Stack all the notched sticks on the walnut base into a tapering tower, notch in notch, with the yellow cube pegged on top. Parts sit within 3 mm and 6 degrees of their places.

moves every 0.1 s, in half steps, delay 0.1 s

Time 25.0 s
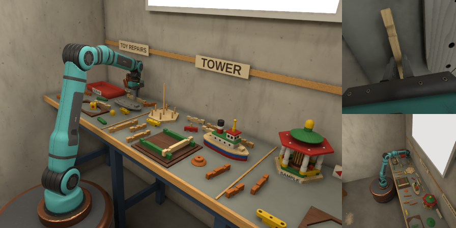C524 R440658675500600500431500428015

R499442487500504500500
R499420473500506500500
R499408450500514500500
R502412425500520500500
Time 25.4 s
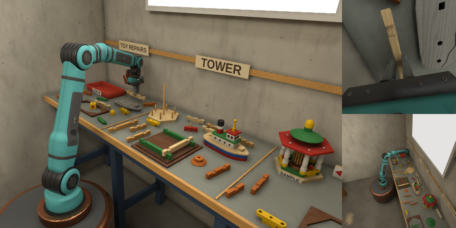C524 R440648672500600500429500430015

R504430398500530500500
R506448379500534500500
R510468368500538500500
R512478365500538500500
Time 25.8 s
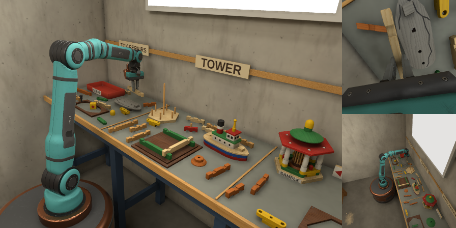C524 R441637654500600501418500443015

R516488365498540499500
R519492364498540499500
R521496364498540499500
R525496363500540500500
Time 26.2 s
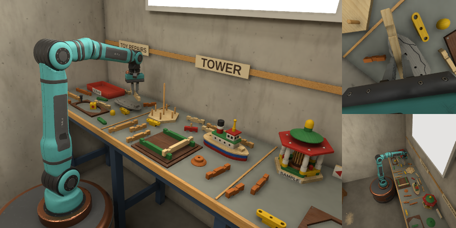C524 R443635634500600501407500462015

R528498366500540500500
R529500367500540500500
R533502368498540500500
R536504368498540500500
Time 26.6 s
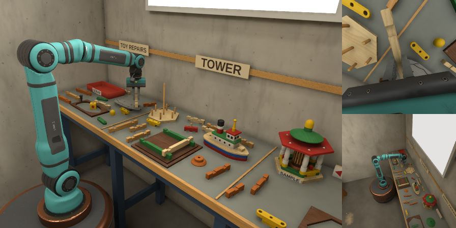C524 R448635610500600501401500486015

R542504369498540498500
R546504371498538498500
R548504371498538498500
R550504372498540500500
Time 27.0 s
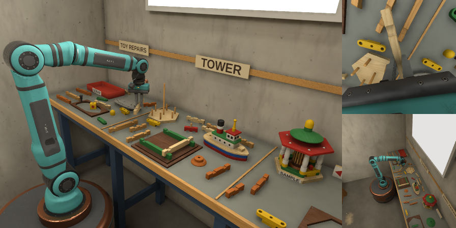C524 R456636584500600501401500514015

R552506374498540500500
R555506374498540500500
R558508376498540499500
R561508377499540498500
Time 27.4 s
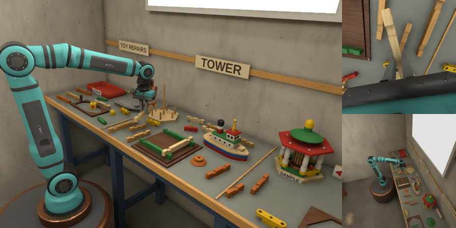C524 R465638562499600501407499538015

R564510379499538498500
R568510383499538498500
R564514394497534499500
R558514407497530499500
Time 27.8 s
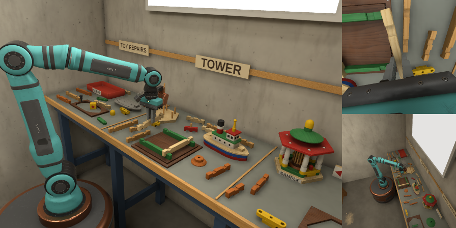C524 R477640541500600502419499559015

R541516433497522500500
R529514457499514498500
R514508479
R504502493499502499500
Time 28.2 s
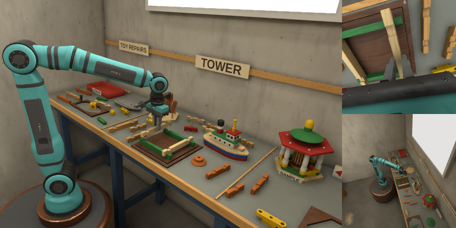C524 R484643529500600501428499569015

hold
hold
R500498500
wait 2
R499498501
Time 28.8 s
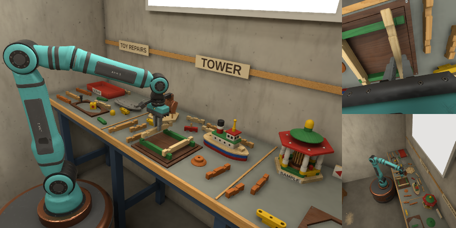C524 R484643529500600500428500570015

hold
R499500501
R499500501
hold
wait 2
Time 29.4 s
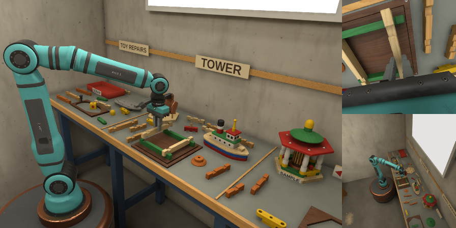C524 R484644529500600500428500569015

R494506500
R490516498
R490526498
R494528497
R499524499
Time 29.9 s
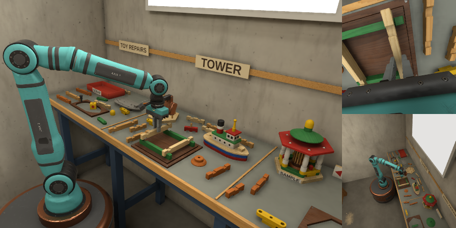C524 R483646529500600500428500569015

R500518500
R499512501
R497508500500500500511
R497504500
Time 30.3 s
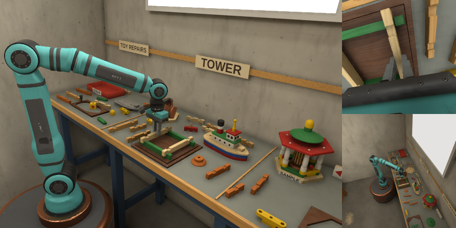C524 R483650529500600500428500570015

hold
hold
R499496499
R499486499
R497474500
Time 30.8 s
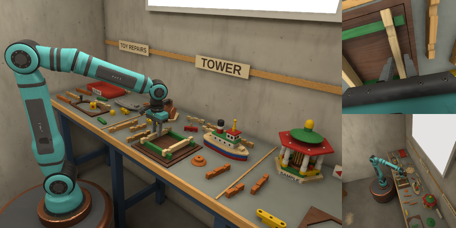C524 R483651529500600500428500569026

R489456508
R476446518
R453450535
R430464551
